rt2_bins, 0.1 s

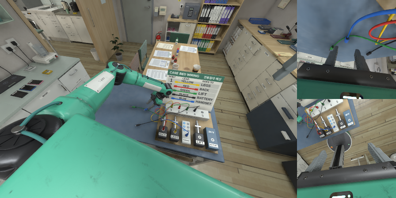R 438 -246 587, 0 0 -100, 0 -100 0, 110. L 546 216 62, -41 50 -76, -77 -64 0, 44. Base. Head 24 52. Camera 125 30 744, 56 25 -79, 41 -91 0

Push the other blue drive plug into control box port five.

0 128 128 128 128 128 128 0 128 128 127 128 128 128 154 128 128 128 128 128
